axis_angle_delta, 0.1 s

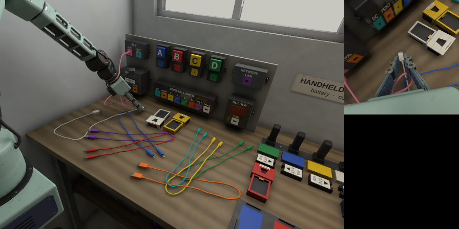R 632 159 836, 51 -27 -82, -47 -88 0, 16. Base. Camera -11 -394 1307, 75 42 -52, 53 -84 8

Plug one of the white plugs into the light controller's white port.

position: -0.9 -0.8 3.2; rotation: 0.00 0.00 1.00 1.5; gripper: 0.0
base: 0.0 0.0 0.0
